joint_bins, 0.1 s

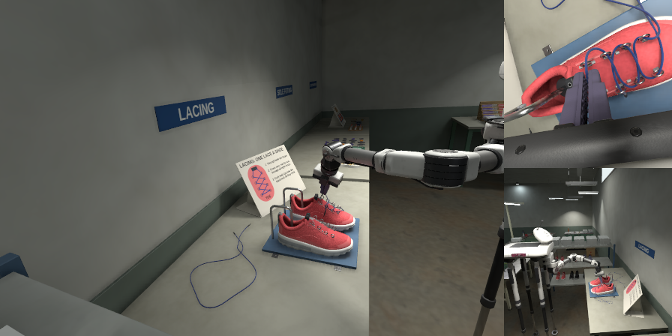R joints -55 96 93 98 76 63 -114, 808 -19 168, 20 -36 -91, -93 21 -29, 4. Torso joints 676. Base. Camera 659 1025 639, 40 -86 -32, -92 -39 -9

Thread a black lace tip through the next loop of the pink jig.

125 127 130 133 134 120 116 0 128 128 128 128
